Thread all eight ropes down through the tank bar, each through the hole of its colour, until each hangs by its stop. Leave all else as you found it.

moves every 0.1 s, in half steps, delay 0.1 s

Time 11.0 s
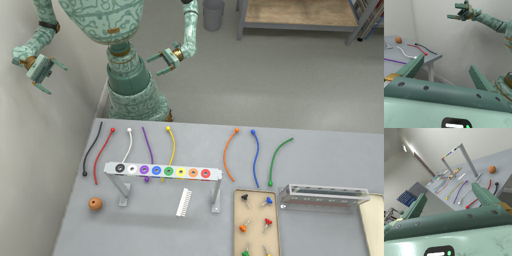C559 R361701431581507442445540427110e319711534 L452736483414508450451511586110e499700576

hold
B501501500
B504502499
B508505497
B512508495
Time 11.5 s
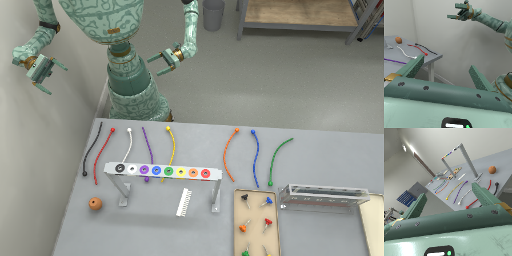C559 R362701431581507442444540427110e320711534 L452736482414508450451511586110e499700575

B516510494
B519512493
B523514492
B526516490
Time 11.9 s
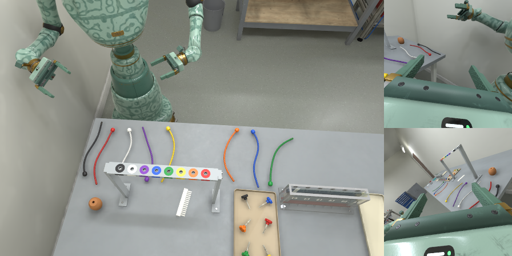C559 R366701426580507440443540428110e326711530 L458736476413508452453511587110e506700568

R501500499 L501500499 B529518489
B531520489
B533521488
B536522487
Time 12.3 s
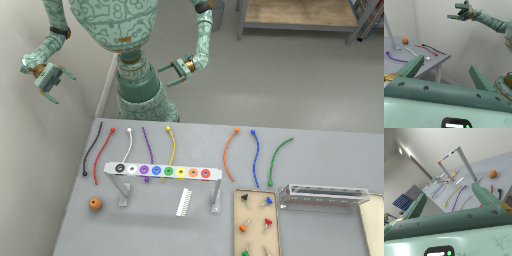C559 R374701417578507438441540430110e336711523 L467736464411508455456511589110e517700556

B537522487
B537523486
B538524486
B538523486
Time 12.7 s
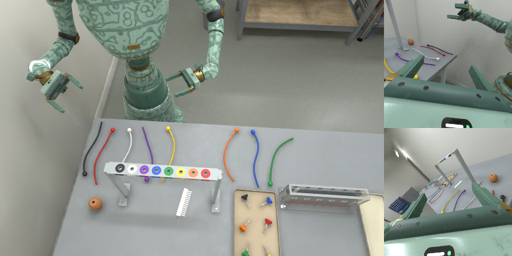C559 R383701405575507435438540433110e349711513 L478736449409508458459511591110e532700539

B537523486
B536523487
B535522488
B533520488
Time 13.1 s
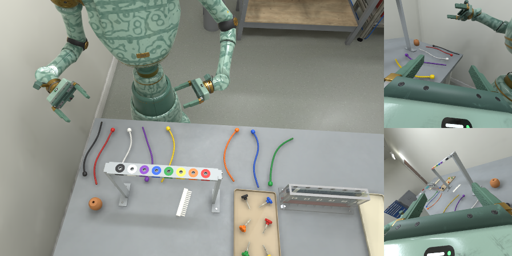C559 R391701394573507432435540435110e362711503 L488736433408508462463511592110e546700521

B531519488
B529518489
B526516491
B522514492
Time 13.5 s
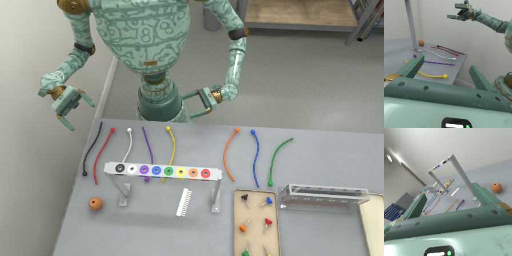C559 R398701384570507429433540438110e373711494 L496736420406508465466511594110e557700505

B519512493
B515509494
B512507496
B508505498
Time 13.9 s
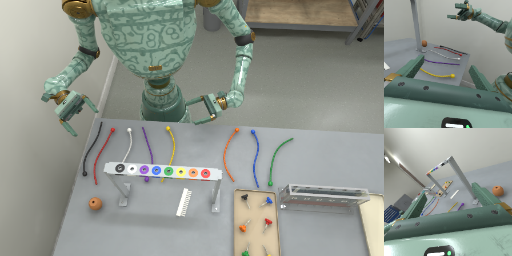C559 R402701378569507428432540439110e379711488 L501736412406508467468511594110e564700495

hold
hold
hold
hold
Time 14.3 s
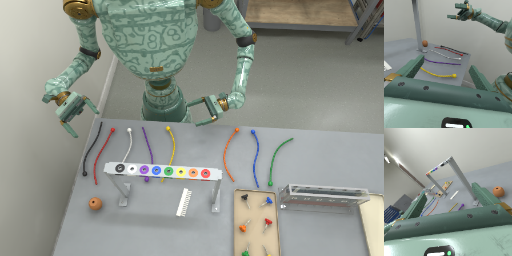C559 R402701377569507428432540439110e381711486 L501736411406508467468511594110e565700493

hold
hold
hold
hold
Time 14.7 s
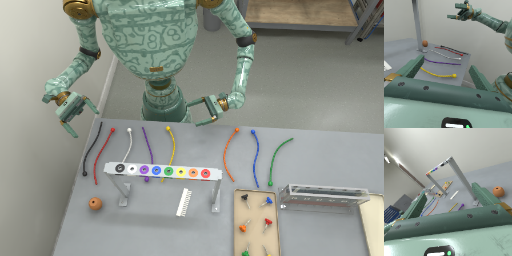C559 R402701377569507428432540439110e381711486 L501736411406508467468511594110e565700493

R501496499
R506486494496500499500
R510472487489500495500e497502489
R514454480483500492500e493502482
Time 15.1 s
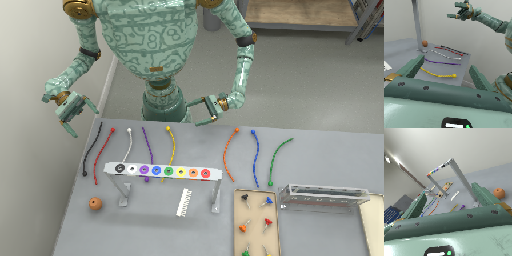C559 R403699376569505428432539438110e381712486 L501736411406508467468511594110e565700493

R517438474479498488500e492502473
R519420471474500486500e492502465
R523406470470500482500e492504459
R523394470468500478500e489502454
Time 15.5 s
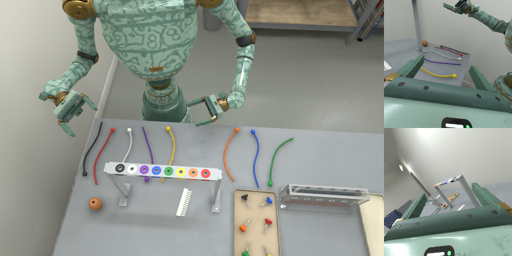C559 R407684371569486429436534432110e379712480 L501736411406508467468511594110e565700493

R522384471468502472500e488500446
R518376473468502469500e489498442
R515372476471502467500e487494435
R512374479477502464500e486490434
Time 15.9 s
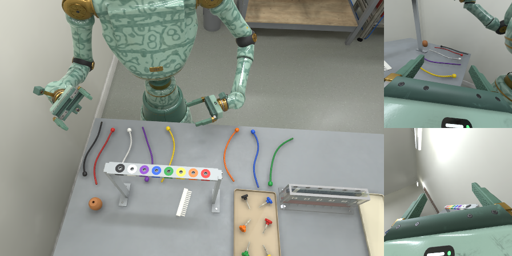C559 R412658364562457435442530424110e377712468 L501736411406508467468511594110e565700493

R510380479484500462500e486486431
R509388476491500463500e486480425
R512400470498500465500e484476424
R516416466508498469500e483470425
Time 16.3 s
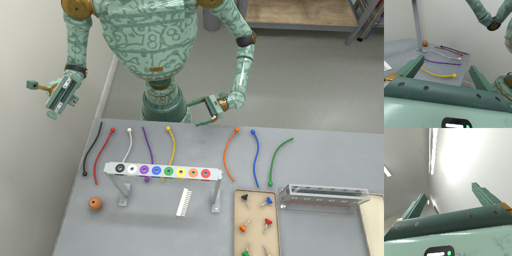C559 R414633359547435440451537421110e373709453 L501736411406508467468511594110e565700493

R526434461518496476500e482464427
R536450460525494483500e477458428
R547472457532494492500e478452431
R557492458538494504500e476446435
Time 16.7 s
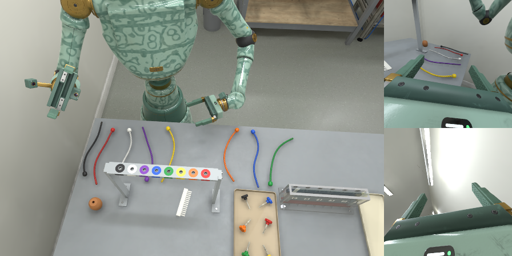C559 R421620350539438432461556427110e369701436 L501736411406508467468511594110e565700493

R563514463543494516500e473442441
R567534470544494526500e471438444
R565550479544494535500e471434450
R556564490547494543500e470430457
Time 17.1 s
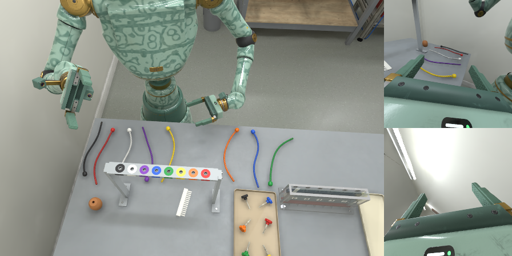C559 R435625342548466419455570445110e365689423 L501736411406508467468511594110e565700493

R545576502546494550500e470430462
R530584512541494556500e471432469
R513586521538492559500e473436474
R498584528535492559500e476438479
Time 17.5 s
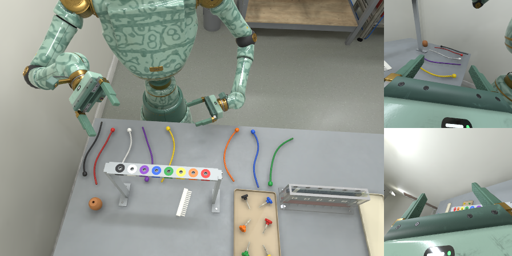C559 R443641343554512417431563465110e359675415 L501736411406508467468511594110e565700493

R485578533534492557500
R472570534529492556500
R462562536526492553500
R460552536525492549500
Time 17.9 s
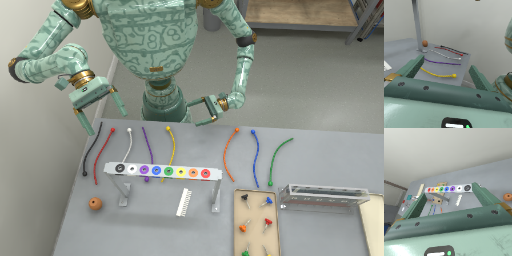C559 R438658350544552427411536472110e354663412 L501736411406508467468511594110e565700493

R458542535522492543500
R460534530519492538500
R462526528516492532500
R466520523513492527500
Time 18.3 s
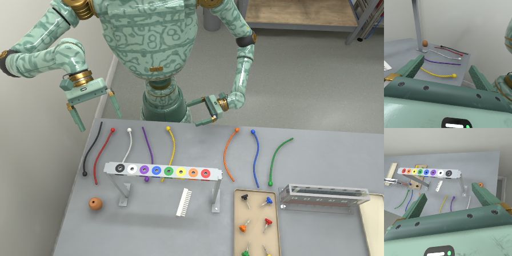C559 R429667357529573438405511470110e351655411 L501736411406508467468511594110e565700493

R473514516510494521500
R480508512507496515500
R489504509
R496500504503500503500
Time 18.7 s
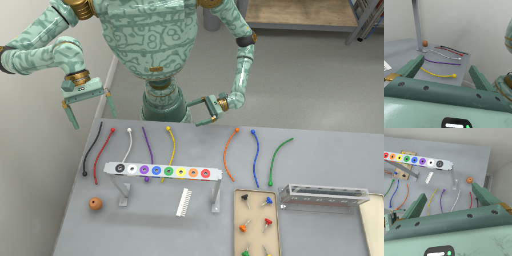C559 R424670360520580444406500466110e349652412 L501736411406508467468511594110e565700493

hold
hold
hold
R500500500 L500498500
L500494492499498501500
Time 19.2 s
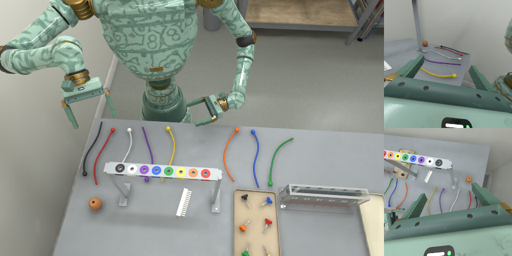C559 R424670361520581445406500466110e349651412 L501736411406508467468511594110e565700493

L500484477497494503500e501500493
L501474462496488504500e504498487
L502462446496484507500e504498482
L502450432497480509500e504498476
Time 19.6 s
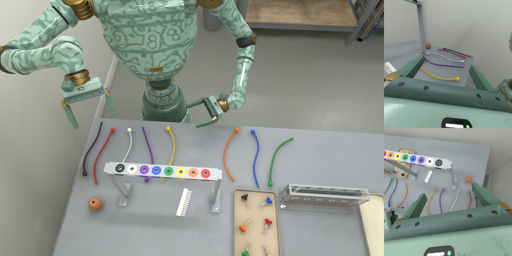C559 R424670361520581445406500466110e349651412 L501733406407505463464512592110e565700491

L506438419497476511500e507496470
L510426409497472514500e508494466
L512418404500468517500e506492462
L517410399503466520500e506490459
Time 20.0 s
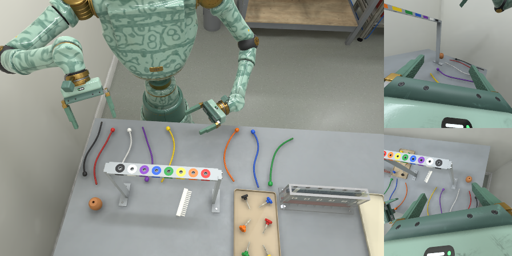C559 R424670361520581445406500466110e349651412 L503720389415497448448510585110e567699485

L519408399509464522500e508488455
L521408401513464524500e509486450
L522412408519466527500e509482450
L521420415526470528500e509478448
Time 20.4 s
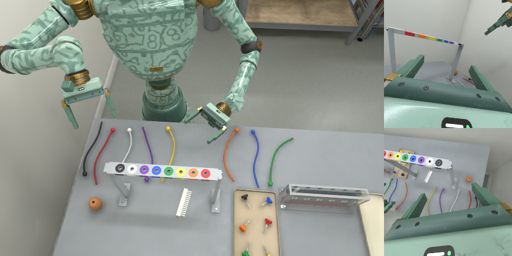C559 R424670361520581445406500466110e349651412 L507701367432488428427496569110e569696474

L516430426532472525500
L509440439537476522500
L503452453541480518500e513462449
L501462467543484511500e513460452
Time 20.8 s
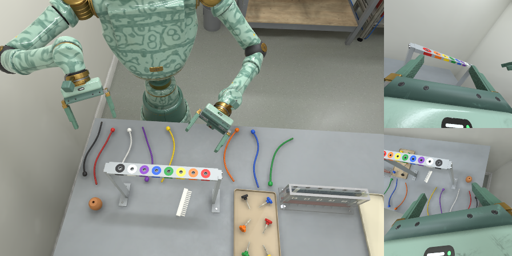C559 R424670361520581445406500466110e349651412 L510685351450495413419467548110e571690462

L497472486544488501500e516454454
L500478500545490494500e519448457
L502480513542492488500
L506484525539494482500
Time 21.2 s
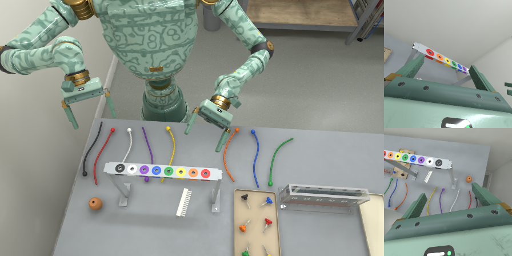C559 R424670360520581445406500466110e349651412 L510678346460521411416452526110e574681453

L511488535538496475500
L514490544535498472500
L518490548533500471500
L522490552531502471500
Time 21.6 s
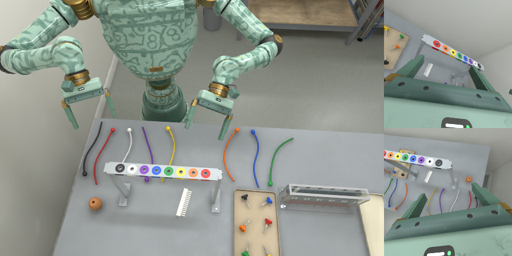C559 R424670361520581445406500466110e349651412 L512676353469551420409461511110e579668446

L525488552526502470500e510456487
L528488549523504470500e507462490
L528486546519504471500e507462493
L525486541517502474500e507466493
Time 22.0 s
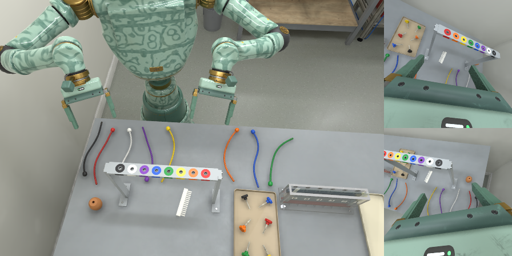C559 R424670361520581445406500466110e349651412 L517673365481571432402480506110e581658444

L523488534512502479500
L519490527510504481500
L517492519507502484500
L512494514506502491500
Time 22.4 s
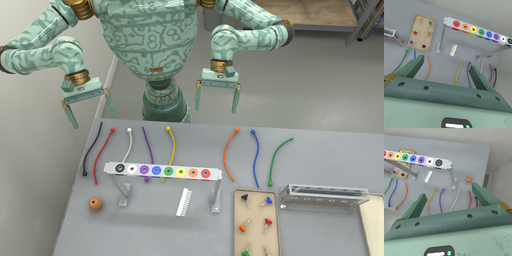C559 R424670361520581445406500466110e349651412 L522670372492579439400496507110e583652443

L504496507504500496500
L500498503501500499500
hold
hold
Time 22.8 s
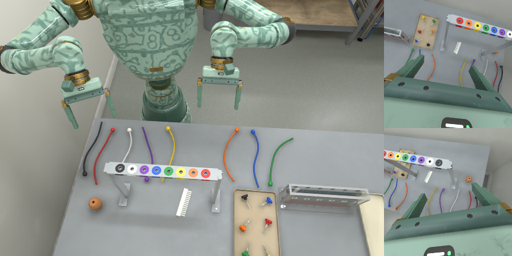C559 R424670360520581445406500466110e349651412 L523670374495581442400500508110e583650443

R500506506501506496460 L507506504500492506460
R499514513503514491460 L513516510500482511460
R500526520507526484460 L524532518503466520460
R500540523511538477482 L537548525505450530482
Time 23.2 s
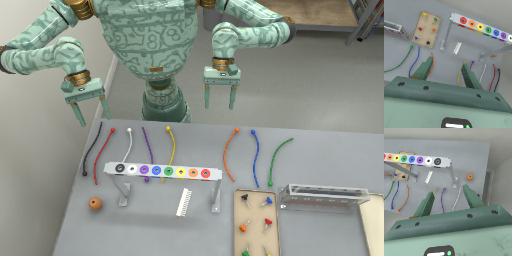C559 R424672362519581445404505473068e349652412 L525672375496581441400494498056e584650445

R503552517515546470500 L547560523505436538500
R504556510516554466500 L554566519505428544500
R506560508515556464500 L556570520505426547500
R506560511515556464500 L557570524506426545500
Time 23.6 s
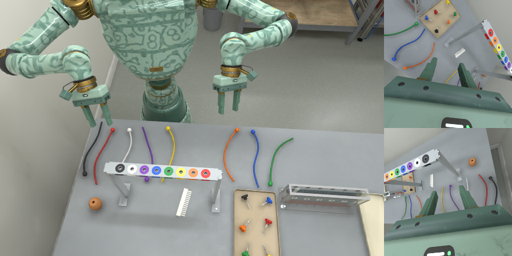C559 R424683365518583447405528511053e348656414 L536686380500582443419466452052e589654456

R504560513516556466500 L556568532506424545500
R505558515516556466500 L554568536504424545500
R505560518516558466500 L554570539502422544500
R505560521515558467500 L555570544502422541500
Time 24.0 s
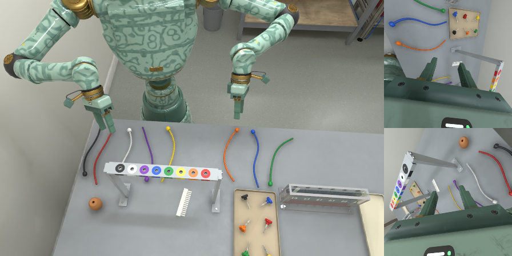C559 R425697368518584449429547552053e348663417 L548701387502584446473449419052e593655470

R505560521515558467500 L550570551502422541500
R505558524515558467500 L548568557502422541500
R503558528515558467500 L546568559502422541500
R503560531515558467500 L548570557499422541500
